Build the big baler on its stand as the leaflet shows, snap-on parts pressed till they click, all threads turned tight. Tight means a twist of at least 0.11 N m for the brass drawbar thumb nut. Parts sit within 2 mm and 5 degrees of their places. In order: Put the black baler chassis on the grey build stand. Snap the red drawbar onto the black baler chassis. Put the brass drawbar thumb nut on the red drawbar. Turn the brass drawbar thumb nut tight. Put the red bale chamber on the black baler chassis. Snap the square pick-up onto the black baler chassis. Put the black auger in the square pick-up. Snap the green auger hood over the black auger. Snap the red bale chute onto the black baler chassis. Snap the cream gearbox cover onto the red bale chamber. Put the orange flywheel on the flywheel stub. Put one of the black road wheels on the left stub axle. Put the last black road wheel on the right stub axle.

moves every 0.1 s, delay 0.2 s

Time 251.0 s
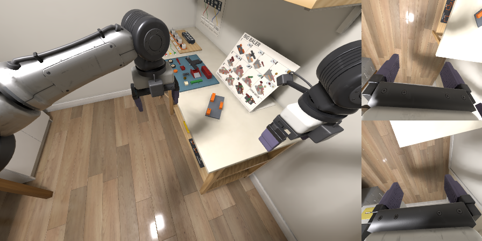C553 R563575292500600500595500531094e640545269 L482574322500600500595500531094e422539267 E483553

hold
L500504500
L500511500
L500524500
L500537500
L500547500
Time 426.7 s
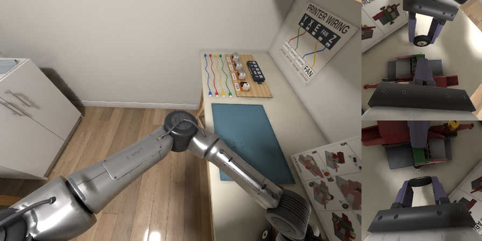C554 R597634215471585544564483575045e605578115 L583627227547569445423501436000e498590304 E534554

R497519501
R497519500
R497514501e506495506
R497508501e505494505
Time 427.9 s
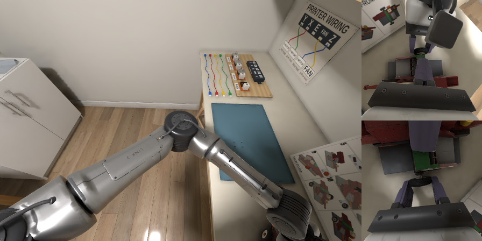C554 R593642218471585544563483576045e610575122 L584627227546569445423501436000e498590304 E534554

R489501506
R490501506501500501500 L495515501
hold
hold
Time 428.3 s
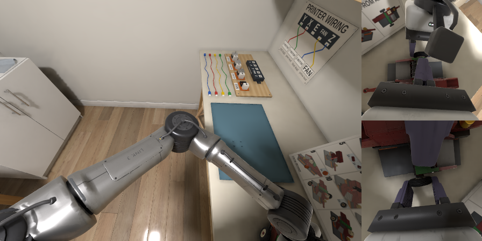C554 R592642219472586543564483575045e611575123 L584627227547569445423501436000e498590304 E534554

R494501503 L493515503
R497501500 L492515504
R500501498
R501501497
R502501497
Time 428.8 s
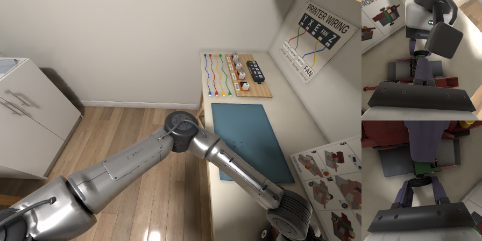C554 R593642218471585544564483575045e610575121 L584627227546569445423501436000e498590304 E534554

hold
hold
R500501498
R498501500500500500510
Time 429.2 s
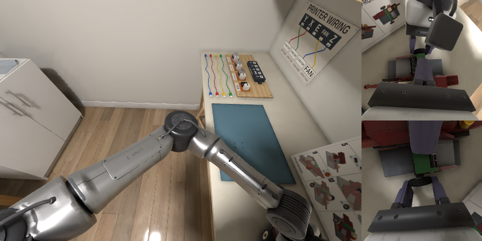C554 R593642218470585544563483575045e610575121 L583627227546569445423501436000e498590304 E534554

hold
hold
hold
hold
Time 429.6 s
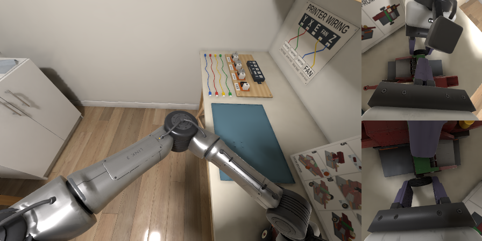C554 R593642219471585544563483575051e610575122 L584627227547569445423501436000e498590304 E534554

hold
R499498498 L497511500
R500494496 L496505500
R502487493 L497493499
R504480492 L498479499501500501540
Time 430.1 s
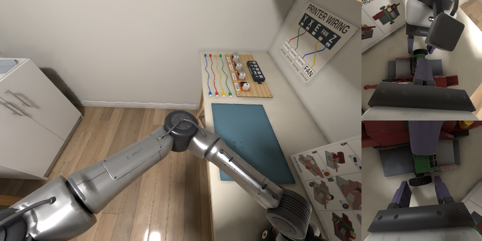C554 R593642218471585544563483575055e610575121 L583627228546570445423501436000e498590304 E534554

R506468492 L498462498
R506460491e486504483 L494456497e500470505
R508469485e482507479 L485467493
R510484479 L479483490
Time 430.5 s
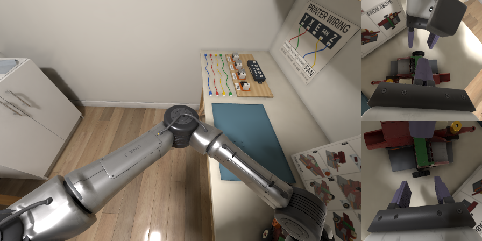C554 R595630215471585544563483575055e606575115 L582615227545571446423500436000e499584305 E534554

R509495481 L481495490
R506499487 L488499493
L494501497
R501501499
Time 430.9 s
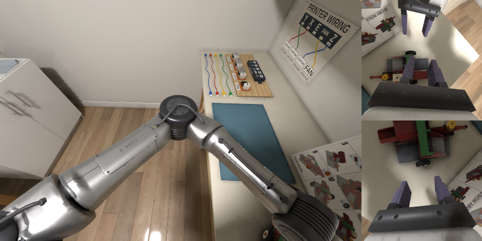C554 R599624207470585544563483575055e598578107 L575609223545571446423500436040e497577307 E534554

hold
hold
hold
hold
R501501500
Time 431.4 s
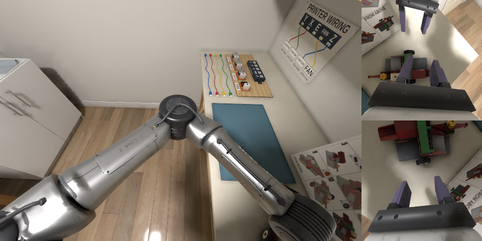C554 R599624207470585544563483575055e597578106 L574609223545571446423500436040e497577307 E534554

R502501500
hold
hold
R500500500
hold
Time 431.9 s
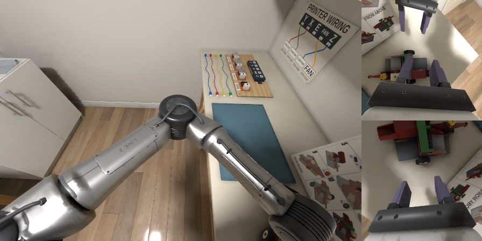C554 R600624207470585544563483575055e598578106 L574609223545571446423500436040e497577307 E534554

hold
hold
hold
hold
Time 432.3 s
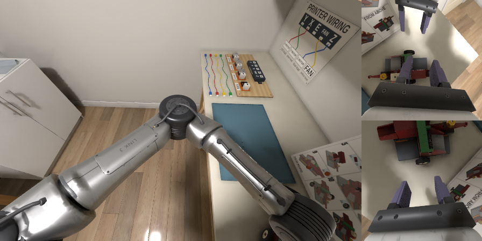C554 R600624207470585544563483575055e598578106 L574609223545571446423500436040e497577307 E534554

hold
hold
hold
hold
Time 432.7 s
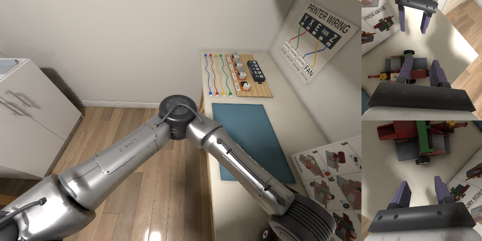C554 R600624207470585544563483575055e598578106 L574609223545571446423500436040e497577307 E534554

done
